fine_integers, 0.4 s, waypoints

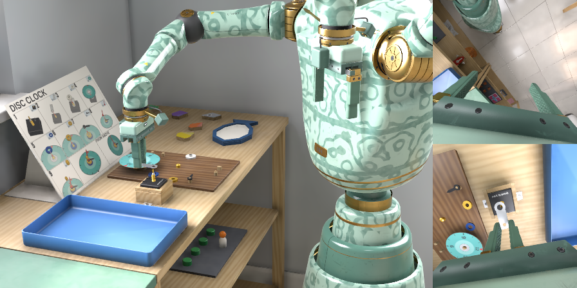R 564 -244 102, 0 1 -100, 69 73 1, 17. L 335 339 394, 0 0 -100, 0 100 0, 110. Base. Camera 1063 1480 825, -36 -86 -36, -92 40 -3
56388,-24398,10175,-11621,-29149,-116,1681,33499,33928,39425,-6,31405,24,11000,0,0,0

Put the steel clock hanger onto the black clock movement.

56575,-24326,7241,-11640,-29169,-132,1,33479,33914,39438,-7,31405,23,11000,-3,-4,2
